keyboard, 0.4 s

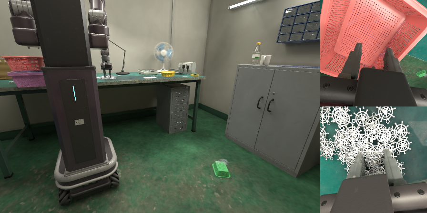R -506 186 1439, -7 96 28, 98 2 19, 38. L -920 -51 1142, 1 100 -1, 79 0 61, 43. Base. Camera 963, 1 32 95, 100 -2 0

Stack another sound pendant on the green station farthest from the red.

R> d1 x9
